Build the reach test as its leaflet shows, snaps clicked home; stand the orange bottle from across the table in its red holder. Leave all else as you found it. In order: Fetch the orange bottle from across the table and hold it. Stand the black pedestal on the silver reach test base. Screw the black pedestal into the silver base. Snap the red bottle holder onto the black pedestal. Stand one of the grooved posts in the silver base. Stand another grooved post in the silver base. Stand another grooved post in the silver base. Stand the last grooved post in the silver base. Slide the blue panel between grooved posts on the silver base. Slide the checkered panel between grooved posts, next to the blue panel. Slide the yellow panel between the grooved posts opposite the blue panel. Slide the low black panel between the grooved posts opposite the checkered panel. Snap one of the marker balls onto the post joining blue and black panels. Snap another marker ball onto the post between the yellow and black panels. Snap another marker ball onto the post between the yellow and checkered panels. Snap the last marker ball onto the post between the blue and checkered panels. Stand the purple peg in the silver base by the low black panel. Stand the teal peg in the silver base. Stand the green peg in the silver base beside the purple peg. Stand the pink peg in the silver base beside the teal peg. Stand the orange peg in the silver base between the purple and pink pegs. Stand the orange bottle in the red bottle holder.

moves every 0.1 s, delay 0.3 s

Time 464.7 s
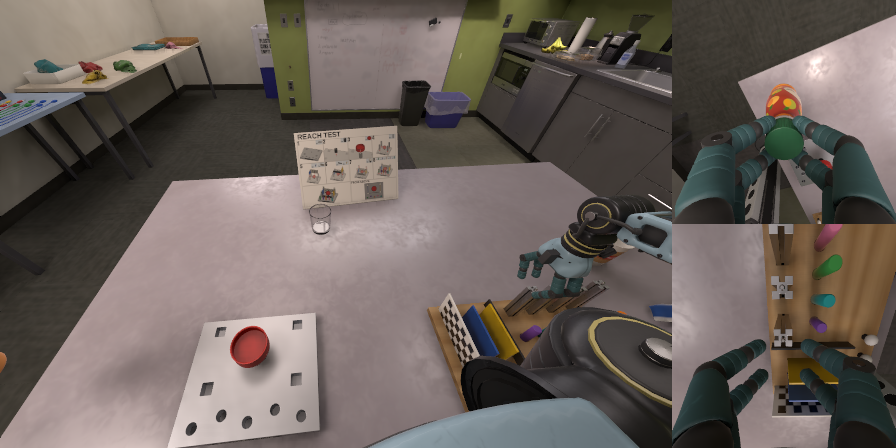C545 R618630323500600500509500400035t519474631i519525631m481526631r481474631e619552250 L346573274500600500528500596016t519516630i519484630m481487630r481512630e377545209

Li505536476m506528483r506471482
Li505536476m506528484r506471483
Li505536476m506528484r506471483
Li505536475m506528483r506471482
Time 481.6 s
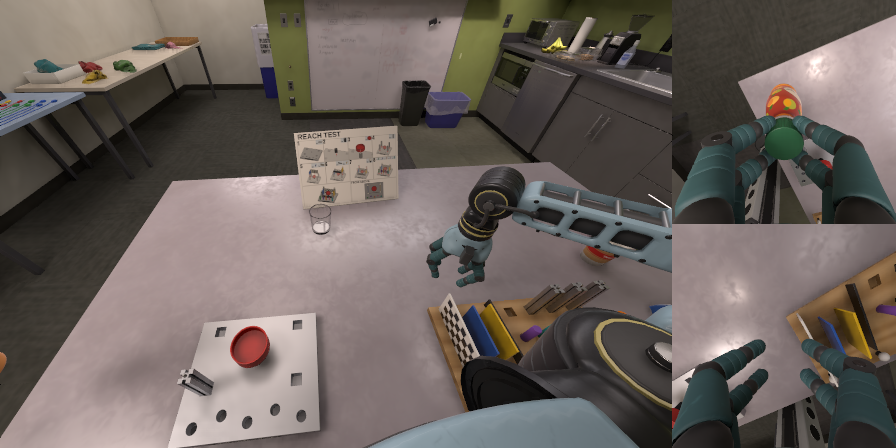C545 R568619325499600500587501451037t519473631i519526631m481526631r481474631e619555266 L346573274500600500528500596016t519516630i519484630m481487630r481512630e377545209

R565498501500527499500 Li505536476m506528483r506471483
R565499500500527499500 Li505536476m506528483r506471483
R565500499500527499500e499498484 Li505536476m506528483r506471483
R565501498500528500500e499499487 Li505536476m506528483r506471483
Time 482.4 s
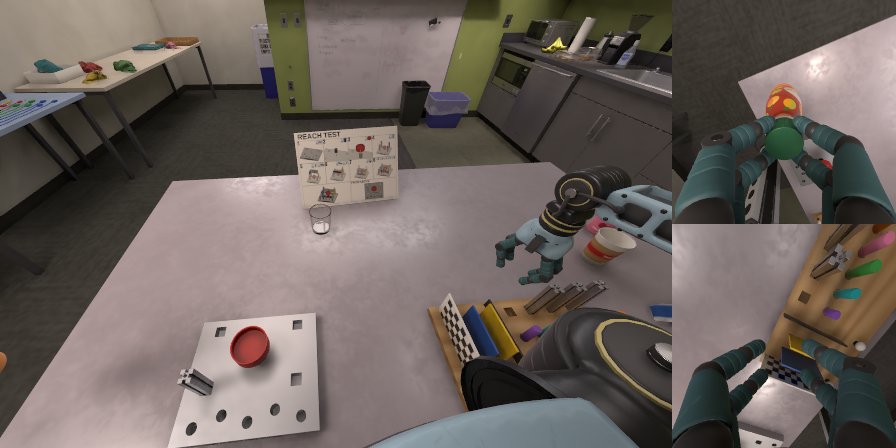C545 R605618327499600500550500413037t519473631i519526631m481526631r481474631e619553252 L346573274500600500528500596016t519516630i519484630m481487630r481512630e377545209

R548521495500521499500 Li505536476m506528483r506471483
R535525497500515499500 Li505536476m506528483r506471483
R521525498 Li505536476m506528483r506471483
R510520499501504499500 Li505536476m506528483r506471483
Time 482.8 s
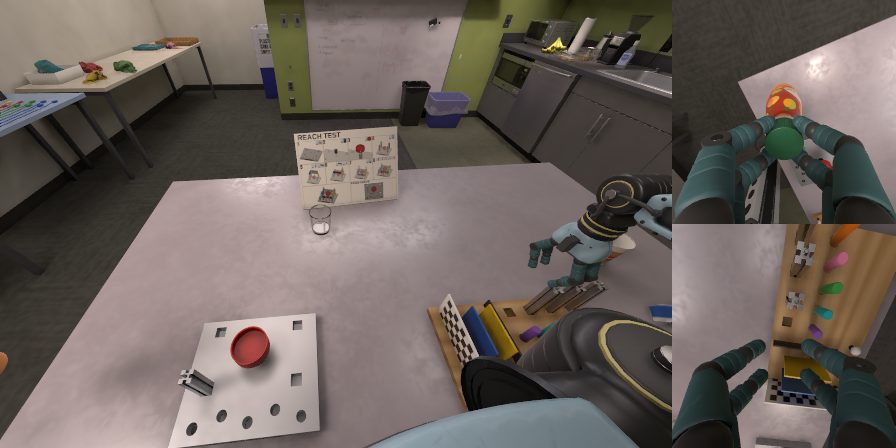C545 R624621326499600500523500403037t519473631i519526631m481526631r481474631e619555250 L346574274500600500528500596016t519516630i519484630m481487630r481512630e377545209

R504514499 Li505536476m506528483r506471483
Li505536476m506528483r506471483
R501504499 Li505536476m506528483r506471483
Li505536476m506528483r506471483
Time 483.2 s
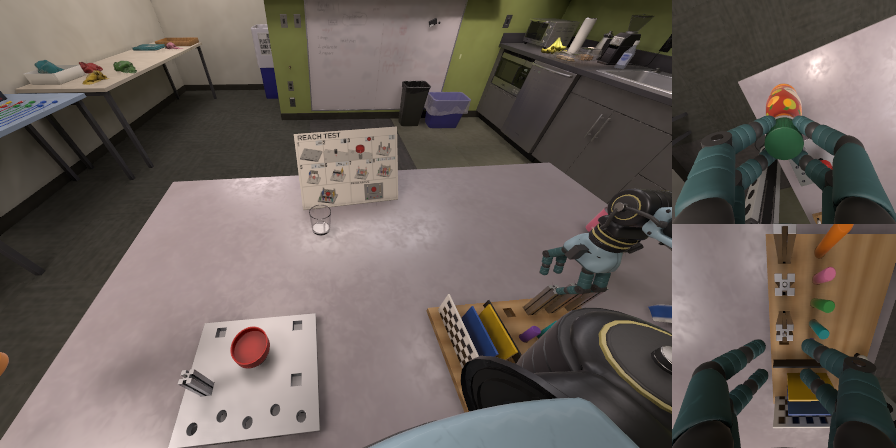C545 R632629325499600500510500401037t519473631i519526631m481526631r481474631e619556252 L346574274500600500528500596016t519516630i519484630m481487630r481512630e377545209

Li505536475m506528483r506471482
Li505536475m506528483r506471482
Li505536476m506528483r506471483
Li505536476m506528483r506471483
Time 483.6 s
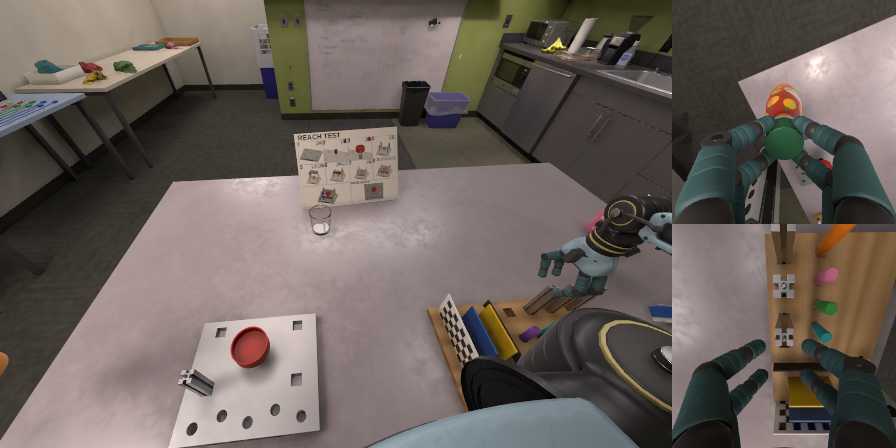C545 R633631325500600500510500400037t519473631i519526631m481526631r481474631e619556252 L346574274500600500528500596016t519516630i519484630m481487630r481512630e377545209

Li505536476m506528483r506471483
Li505536476m506528483r506471483
R500500498 Li505536476m506528483r506471483
Li506536476m506528483r506471483
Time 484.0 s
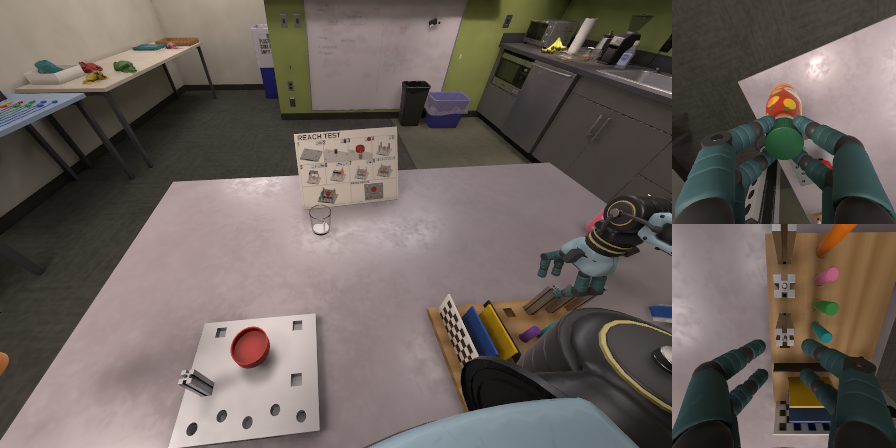C545 R633631325500600500510500400037t519473631i519526631m481526631r481474631e619556252 L346574274500600500528500596016t519516630i519484630m481487630r481512630e377545209

Li506536475m506528483r506471482
R500500499 Li506536475m506528483r506471482
Li506536476m506528483r506471483
Li506536476m506528483r506471483
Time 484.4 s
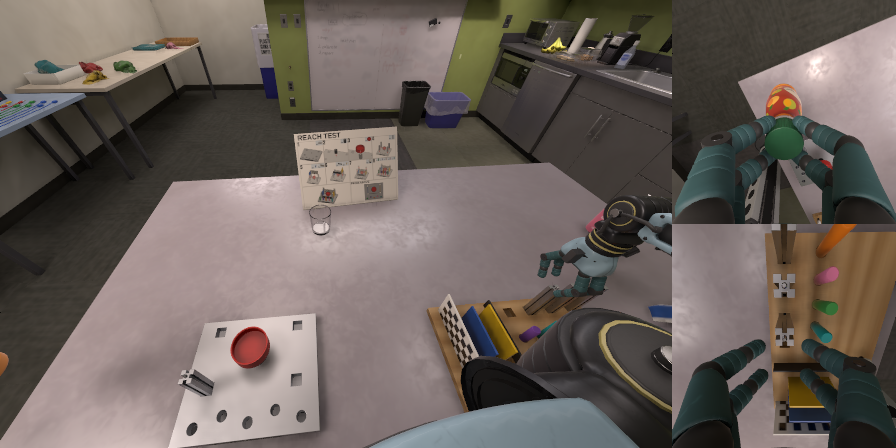C545 R632631325500600500510500400037t519473631i519526631m481526631r481474631e619556252 L346574274500600500528500596016t519516630i519484630m481487630r481512630e377545209

Li506536476m506528483r506471483
R500501499 Li506536476m506528483r506471483
R500507499 Li506536476m506528483r506471483
R500515499499500500500 Li506536476m506528483r506471483
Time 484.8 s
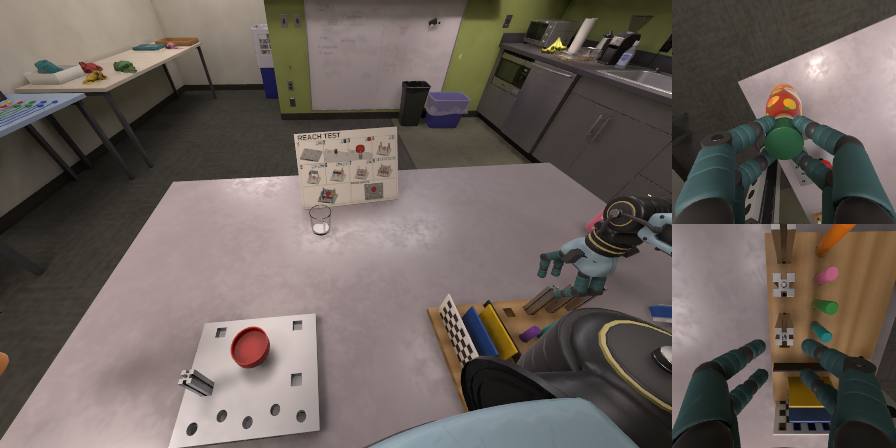C545 R632631325500600500510500400037t519473631i519526631m481526631r481474631e619556252 L346574274500600500528500596016t519516630i519484630m481487630r481512630e377545209

R501525499e501508508 Li506536476m506528483r506471483
R501534499 Li506536475m506528483r506471482
R501536499 Li506536475m506528483r506471482
R500534499 Li506536476m506528483r506471483
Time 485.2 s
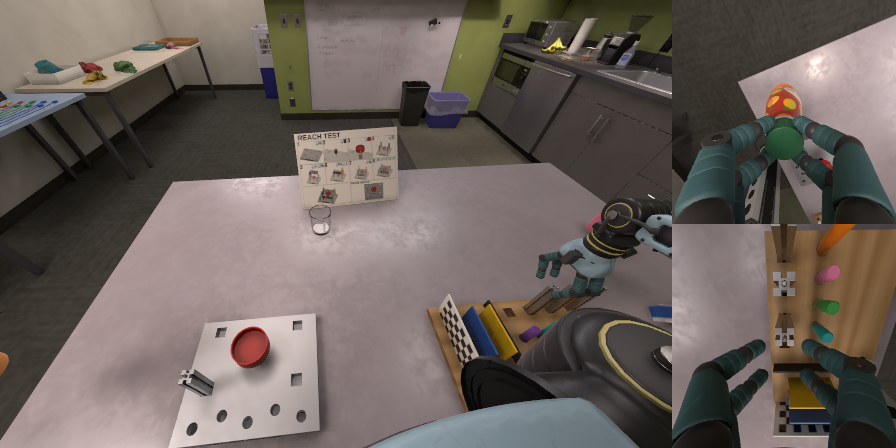C545 R632633325500600500510500400037t519473631i519526631m481526631r481474631e619556252 L346574274500600500528500596016t519516630i519484630m481487630r481512630e377545209

R501526498 Li506536476m506528483r506471483
R500518499 Li506536476m506528483r506471483
R501511498 Li506536476m506528483r506471483
Li506536476m506528483r506471483
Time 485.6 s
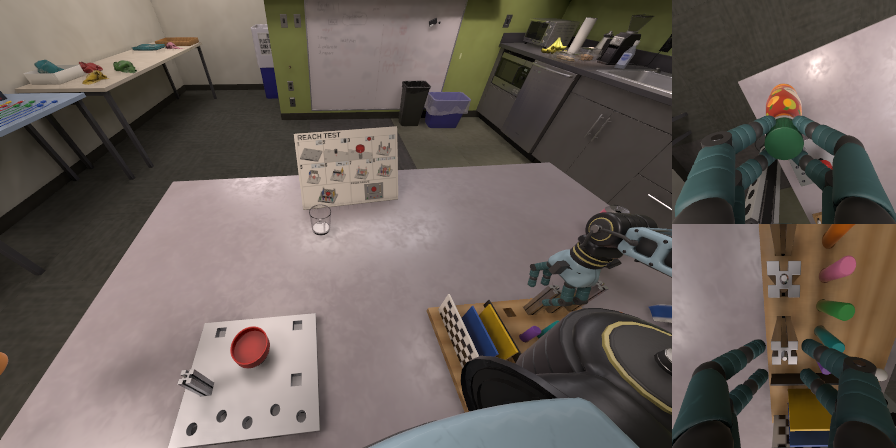C545 R632644325500600499510499400037t519473631i519526631m481526631r481474631e619559257 L346574274500600500528500596016t519516630i519484630m481487630r481512630e377545209

Li506536476m506528483r506471483
Li506536475m506528483r506471482
Li506536475m506528483r506471482
Li506536476m506528483r506471483
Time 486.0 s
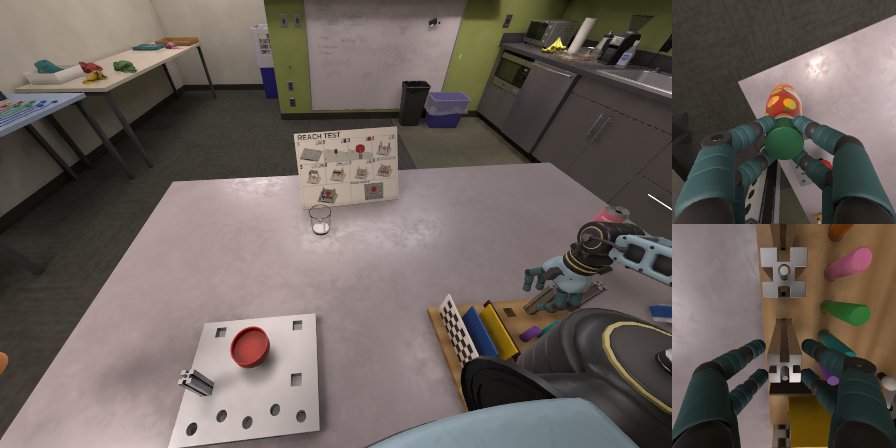C545 R632648325500600499510499400037t519473631i519526631m481526631r481474631e619559257 L346574274500600500528500596016t519516630i519484630m481487630r481512630e377545209

Rt500504500i500495500m500495500r500505500 Li506536476m506528483r506471483
Rt500511500i500489500m500489500r500511500 Li506536476m506528483r506471483
Rt500501500i500497499m500497499r500503499 Li506536476m506528483r506471483
Rt500505498i500490497m500490497r500509497 Li506536476m506528483r506471483
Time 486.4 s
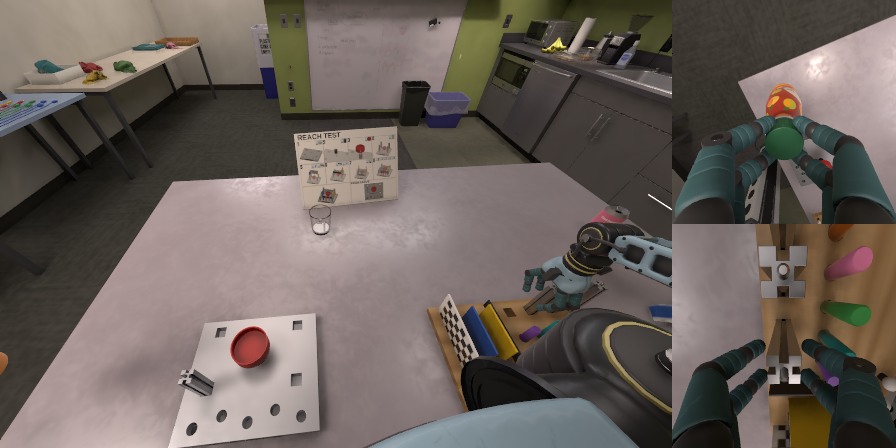C545 R632648325500600499510499400037t519473631i519526631m481526631r481474631e619559257 L346574274500600500528500596016t519516630i519484630m481487630r481512630e377545209

Rt500501500i500499500m500499500r500501500 Li506536476m506528483r506471483
Rt500506499i500492498m500492498r500508498 Li506536476m506528483r506471483
Rt500510498i500486496m500487496r500513496 Li506536475m506528483r506471482
Rt500512496i500481493m500484494r500517494 Li506536475m506528483r506471482
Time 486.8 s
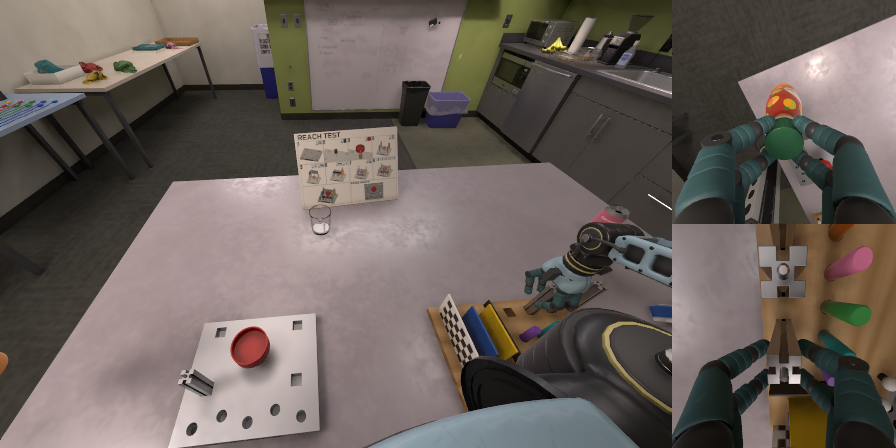C545 R632648325500600499510499400024t519479630i519519630m481519630r481481630e619559257 L346574274500600500528500596016t519516630i519484630m481487630r481512630e377545209

R500499500r500512495 Li506536476m506528483r506471483
R500491499t500512496i500481492m500492497r500508497 Li506536476m506528483r506471483
R500481500 Li506536476m506528483r506471483
R494470502501499500500e499496489 Li506536476m506528483r506471483
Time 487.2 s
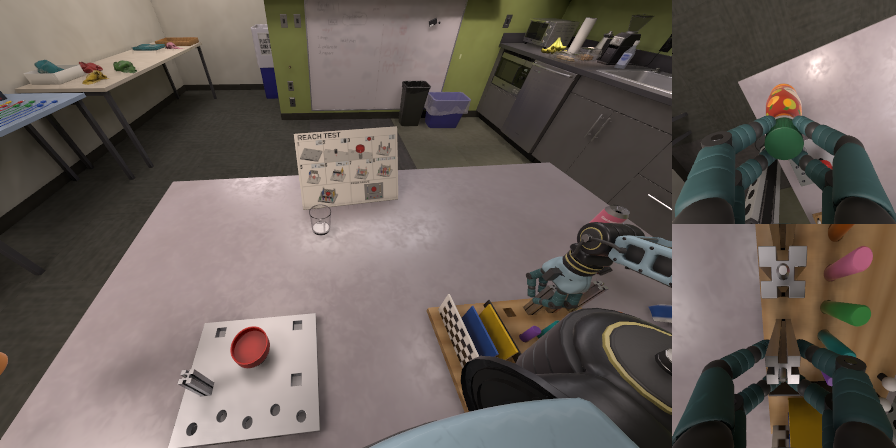C545 R632648325500600499510499400018t519482630i519516630m481507627r481493627e619559257 L346574274500600500528500596016t519516630i519484630m481487630r481512630e377545209

R486462505501497500500e500496492 Li506536476m506528483r506471483
R469462511500493500500e500497498 Li506536476m506528483r506471483
R453466518500490500500 Li506536475m506528483r506471482
R441475523500487500500 Li506536475m506528483r506471482
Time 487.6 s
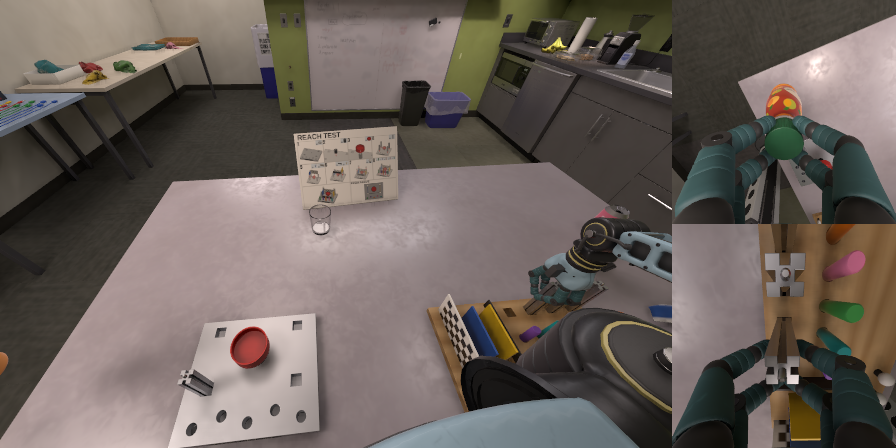C545 R632643325500600500510500400018t519482630i519516630m481506627r481494627e619558256 L346574274500600500528500596016t519516630i519484630m481487630r481512630e377545209

R434483525500486500500 Li506536476m506528483r506471483
R430489524500485500500 Li506536476m506528483r506471483
R428492522500484501500e497504534 Li506536476m506528483r506471483
R427495520500484501500e496506536 Li506536476m506528483r506471483
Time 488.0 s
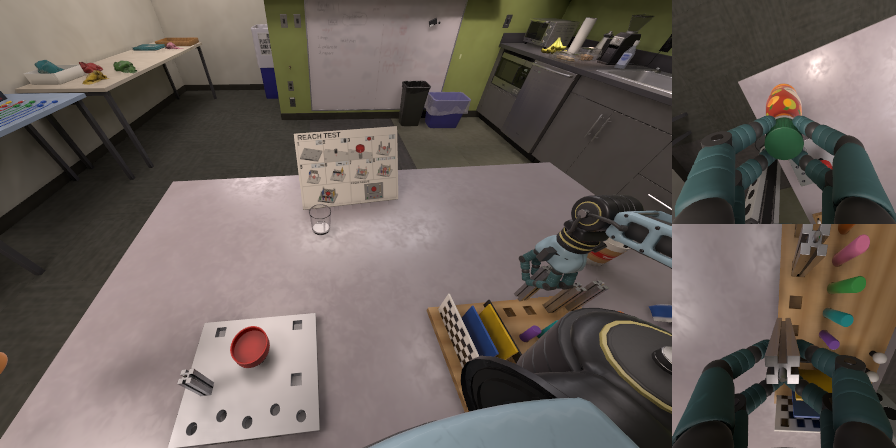C545 R617632331500600500521500402018t519483630i519516630m481506627r481494627e619557258 L346574274500600500528500596016t519516630i519484630m481487630r481512630e377545209

R426497518500484501500 Li506536476m506528483r506471483
R425497516500484501500 Li506536476m506528483r506471483
R425498514500484501500 Li506536476m506528483r506471483
R424498512500484501500 Li506536476m506528483r506471483
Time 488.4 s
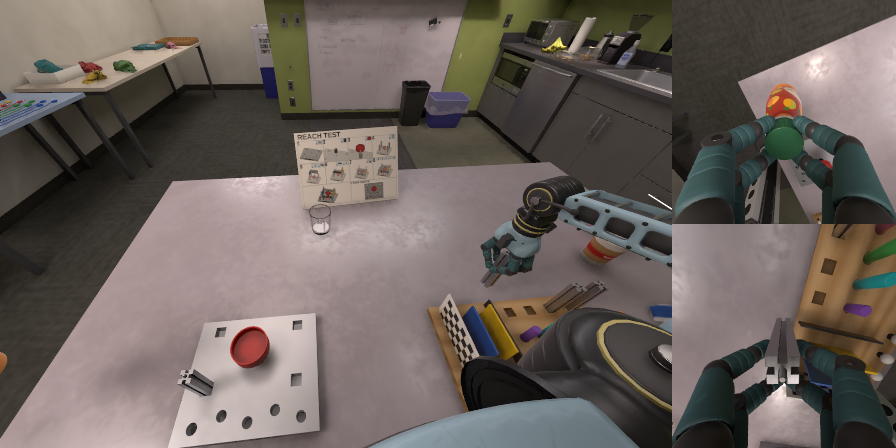C545 R598630337501600500535500406018t519483630i519516630m481506627r481494627e619557266 L346574274500600500528500596016t519516630i519484630m481487630r481512630e377545209

R424498510500484501500 Li506536475m506528483r506471482
R424498508501484501500 Li506536475m506528483r506471482
R424498505501484500500 Li506536476m506528483r506471483
R424498503501484501500 Li506536476m506528483r506471483
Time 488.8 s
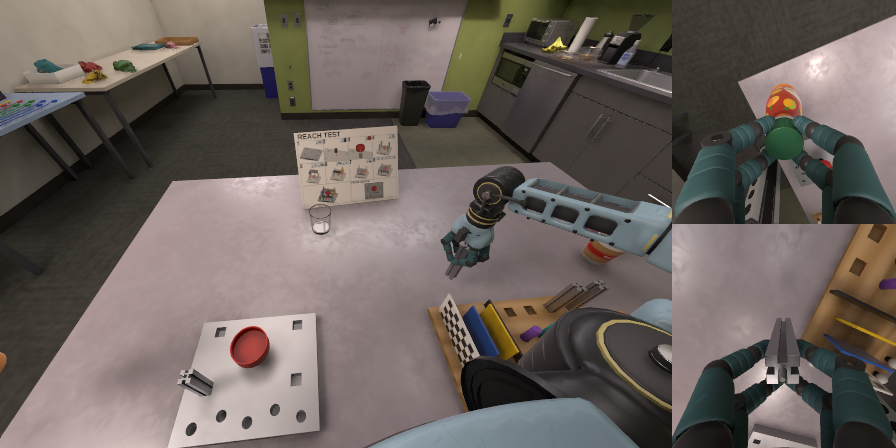C545 R575629342500600500550499413018t519483630i519516630m481506627r481494627e616558279 L346573274500600500528500596016t519516630i519484630m481487630r481512630e377545209

R424498500500484501500 Li506536476m506528483r506471483
R424498498500485501500e459506548 Li506536476m506528483r506471483
R424498495500485501500e455503546 Li506536476m506528483r506471483
R424498493501484501500 Li506536476m506528483r506471483
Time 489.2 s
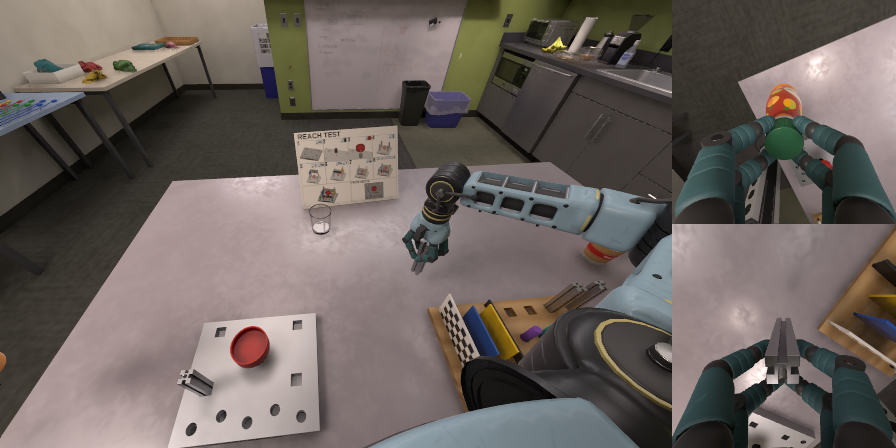C545 R551629345501600500564500423018t519483630i519516630m481506627r481494627e608560294 L346573274500600500528500596016t519516630i519484630m481487630r481512630e377545209

R425497491501484501500 Li506536476m506528483r506471483
R425497488500484500500 Li506536475m506528483r506471482
R425498486500484500500 Li506536475m506528483r506471482
R426498483500484501500 Li506536476m506528483r506471483
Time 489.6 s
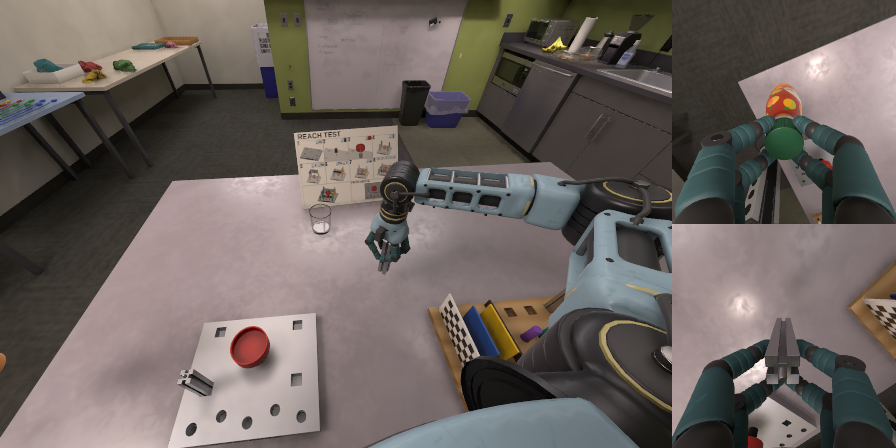C545 R528629344500600500576499435018t519483630i519516630m481506627r481494627e595562309 L346573274500600500528500596016t519516630i519484630m481487630r481512630e378545209

R426498481501484501500 Li506536476m506528483r506471483
R427498478501485501500 Li506536476m506528483r506471483
R428498476500485501500 Li506536476m506528483r506471483
R429498474500484501500e432501508 Li506536476m506528483r506471483
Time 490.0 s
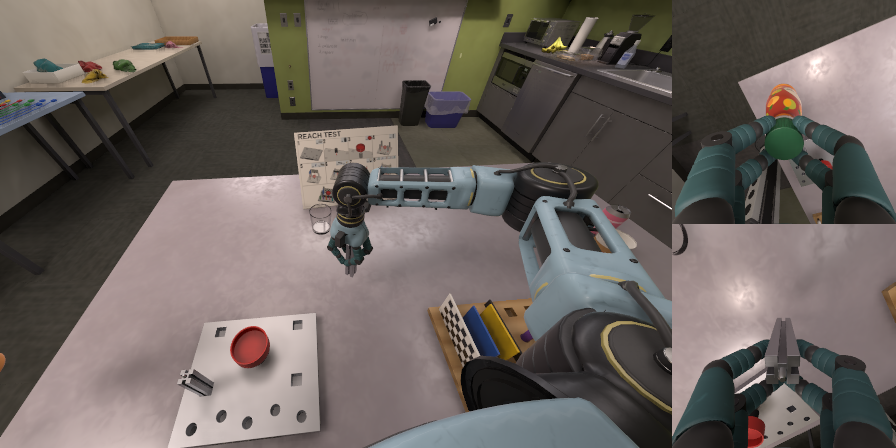C545 R504628340501600499586499449018t519483630i519516630m481506627r481494627e577563319 L346573274500600500528500596016t519516630i519484630m481487630r481512630e378545208

R429498472500484501500 Li506536476m506528483r506471483
R430497470501484501500 Li506536475m506528483r506471482
R431498468501484501500 Li506536475m506528483r506471482
R432498466501484502500 Li506536476m506528483r506471483
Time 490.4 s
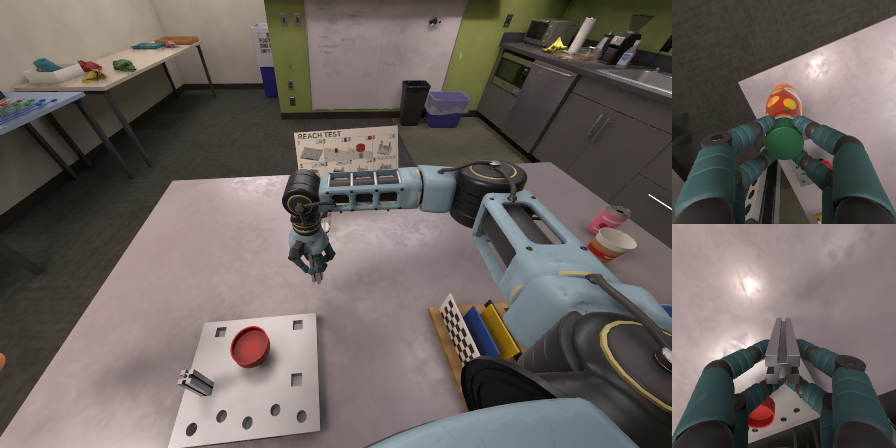C545 R479628333501600499594499466018t519483630i519516630m481506627r481494627e552564324 L346573274500600500528500596016t519516630i519484630m481487630r481512630e378545208

R433499465500484502500 Li506536476m506528483r506471483
R434500463500484502500 Li506536476m506528483r506471483
R435502462500485501500 Li506536476m506528483r506471483
R438506461501485501500 Li506536476m506528483r506471483
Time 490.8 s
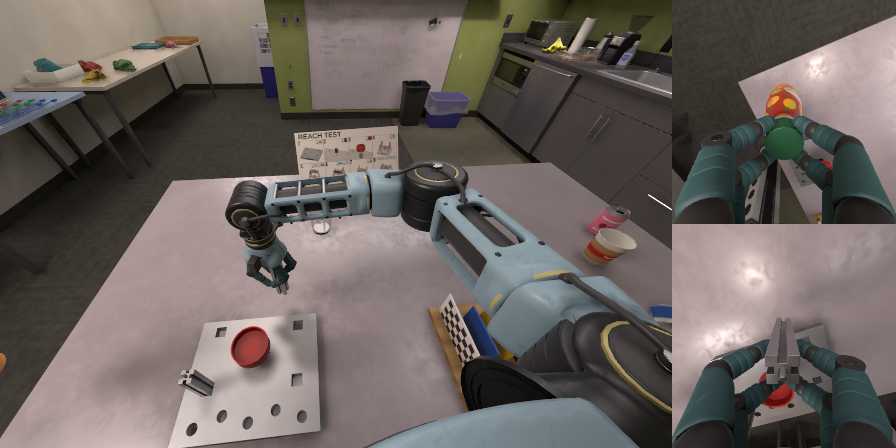C545 R460628324501600500598499480018t519483630i519516630m481506627r481494627e536565323 L346574274500600500528500596016t519516630i519484630m481487630r481512630e378545208

R441510461501486501500 Li506536476m506528483r506471483
R452517466501488502500 Li506536476m506528483r506471483
R464523473501490502500 Li506536475m506528483r506471482
R479524484 Li506536475m506528483r506471482
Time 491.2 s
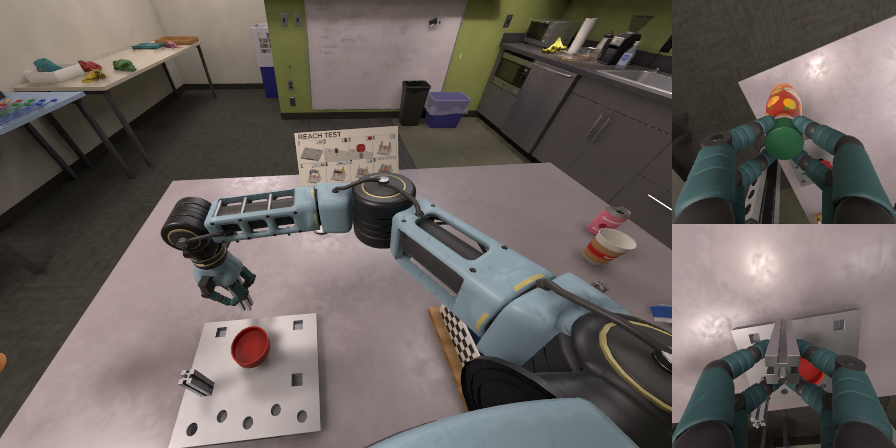C545 R437629312502600499600498499018t519483630i519516630m481506627r481494627e511567311 L347574274500600500528500596016t519516630i519484630m481487630r481512630e378545208

R490522492 Li506536476m506528483r506471483
R497516497 Li506536476m506528483r506471483
R501510500 Li506536476m506528483r506471483
Li506536476m506528483r506471483
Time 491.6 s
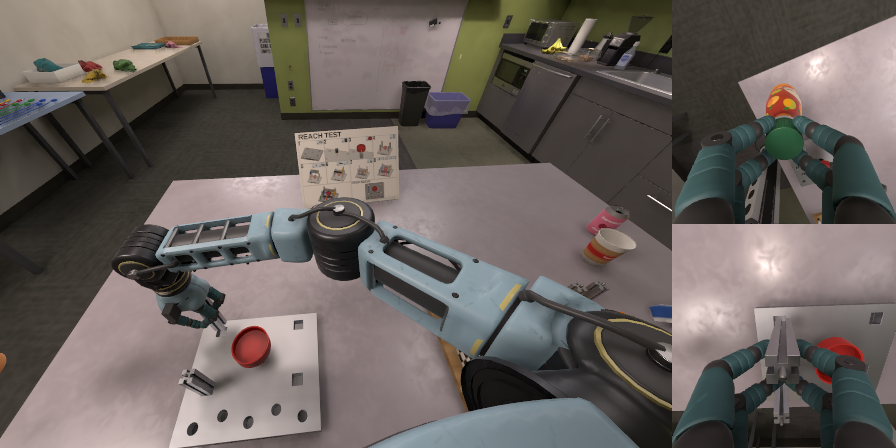C545 R426636304501600500600499509018t519483630i519516630m481506627r481494627e502570302 L347574274500600500528500596016t519516630i519484630m481487630r481512630e378545209

Li506536476m506528483r506471483
Li506536476m506528483r506471483
R502499499 Li506536476m506528483r506471483
Li506536475m506528483r506471482
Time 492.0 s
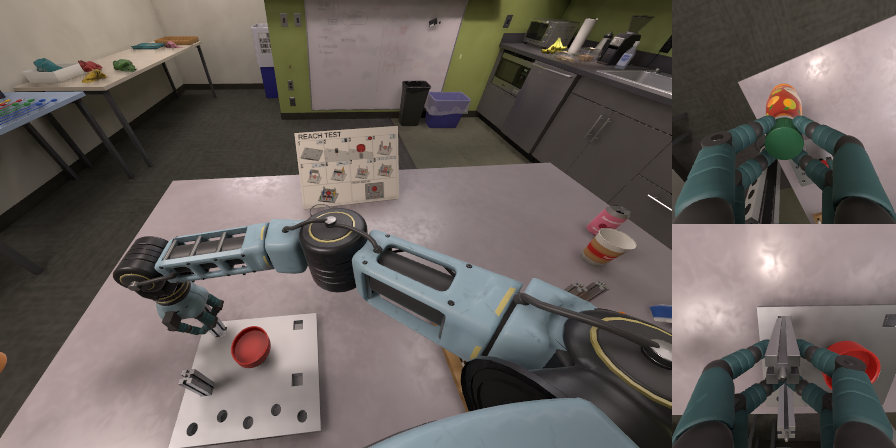C545 R425639303500600500600500509018t519483630i519516630m481506627r481494627e501571301 L347574274500600500528500596016t519516630i519484630m481487630r481512630e378545209

Li506536475m506528483r506471482
Li506536476m506528483r506471483
Li506536476m506528483r506471483
R503498500 Li506536476m506528483r506471483
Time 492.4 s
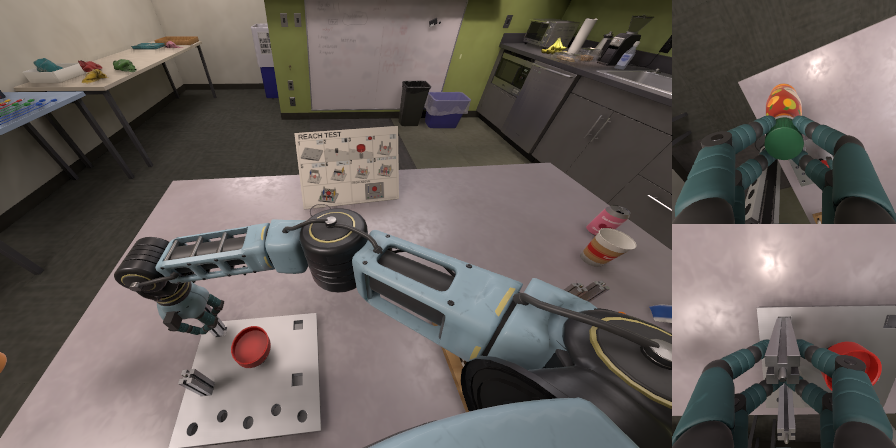C545 R425640303500600500600500509018t519483630i519516630m481506627r481494627e501571301 L347574274500600500528500596016t519516630i519484630m481487630r481512630e378545209

R504498500 Li506536476m506528483r506471483
Li506536476m506528483r506471483
Li506536476m506528483r506471483
Li506536475m506528483r506471482
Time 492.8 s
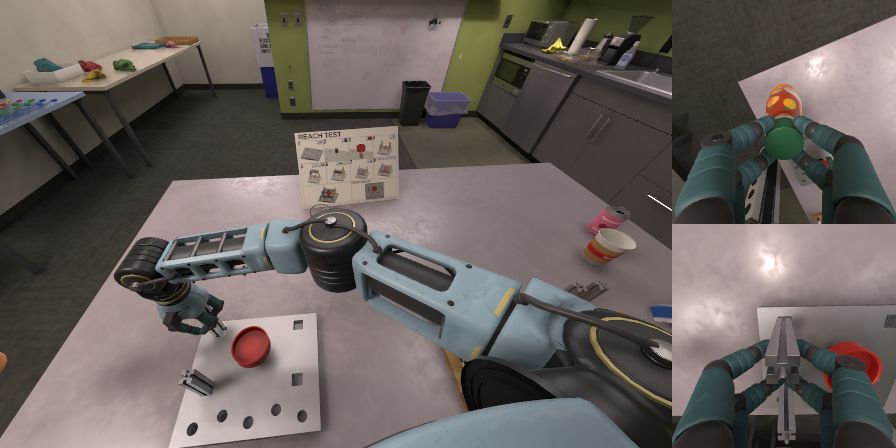C545 R425640303500600500600500509018t519483630i519516630m481506627r481494627e501571301 L347574274500600500528500596016t519516630i519484630m481487630r481512630e378545209

Li506536475m506528483r506471482
Li506536476m506528483r506471483
Li506536476m506528483r506471483
Li506536476m506528483r506471483
